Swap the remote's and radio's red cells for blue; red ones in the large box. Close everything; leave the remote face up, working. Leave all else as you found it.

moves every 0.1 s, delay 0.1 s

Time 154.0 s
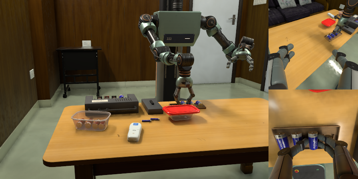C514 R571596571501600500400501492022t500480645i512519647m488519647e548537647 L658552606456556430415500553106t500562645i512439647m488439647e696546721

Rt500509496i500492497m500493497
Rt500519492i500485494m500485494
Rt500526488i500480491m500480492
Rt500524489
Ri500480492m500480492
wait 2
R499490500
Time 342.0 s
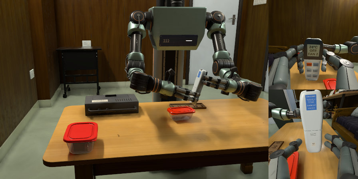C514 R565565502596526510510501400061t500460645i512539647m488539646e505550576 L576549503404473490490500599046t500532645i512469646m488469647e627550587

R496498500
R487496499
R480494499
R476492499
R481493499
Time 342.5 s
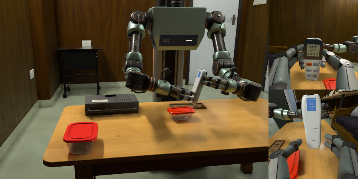C514 R558564501596526510510501400062t500460645i512539647m488539646e501550575 L576549503404473490490500599046t500532645i512469646m488469647e627550587

R490496499
hold
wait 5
R501499501
hold
hold
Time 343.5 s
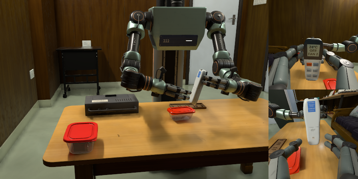C514 R556563501596526510510501400062t500460645i512539647m488539646e499549575 L576549503404473490490500599046t500532645i512469646m488469647e627550587

hold
R487495504502507507500
R474490507504515513500
R466487509504521516500
R466487509504522515500
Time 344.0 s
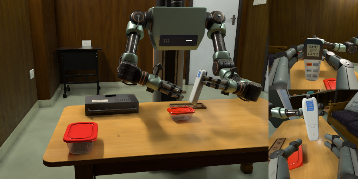C514 R547560503592540494491506401062t500460645i512539647m488539646e491553584 L576548503404473490490500599046t500532645i512469646m488469647e627550587

R467488509503523513500
R467487508502524510500
R467488509501525508500
R467488509500526506500
R468489509498526504500
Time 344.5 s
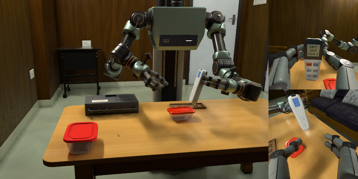C514 R530555506573556460449504414062t500460645i512539647m488539646e470553601 L576548503404473490490500599046t500532645i512469646m488469647e627550587

R469489508497525503500
R480492506498516501500
R493495503499506500500
hold
hold
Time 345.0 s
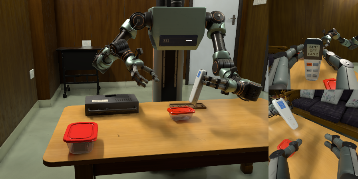C514 R521552508560556442430500428062t500460645i512539647m488539646e457546610 L576549503404473490490500599046t500532645i512469646m488469647e627550587

hold
B500498494
B500493481
B499487466
B498481452
B498477440
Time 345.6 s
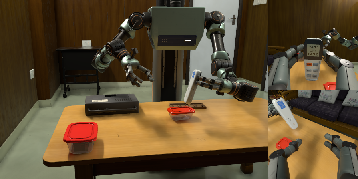C514 R509552511556556439426500433062t500460645i512539647m488539646e449546619 L563549502404473496496500600046t500532645i512469646m488469647e617550582

B498474432
B497471425
B497470422
B497470421
B497472423
